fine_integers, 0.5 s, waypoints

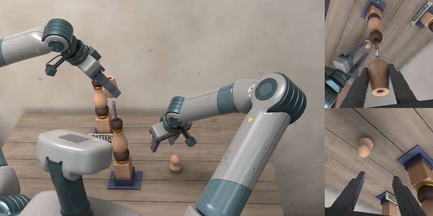R 589 5 151, 33 37 -87, -75 66 0, 60. L 522 134 405, 41 -29 -87, 59 81 0, 42. Base. Camera -402 -395 1075, 76 30 -58, 33 -94 -5
58895,511,15137,-10987,24152,2930,6011,52222,13366,40484,8110,25067,-2139,4195,0,0,0

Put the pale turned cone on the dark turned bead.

58898,536,15147,-10990,24149,2926,6012,52386,13435,35661,8194,25056,-2162,3202,1,4,-5
